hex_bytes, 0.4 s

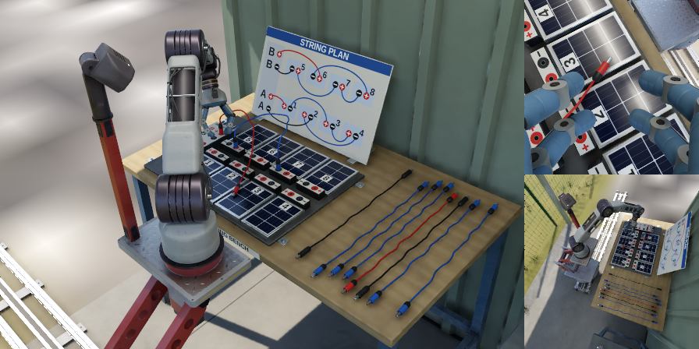R -206 1032 1707, 16 83 -53, -95 -1 -30, 43, tips 18 -29 147, 18 30 147, -18 23 146, -18 -22 147. Camera 1267, -3 58 81, 100 6 0

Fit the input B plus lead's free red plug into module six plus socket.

68D5E4B5D5189F2BA3A89800800800800800800800800800800800800
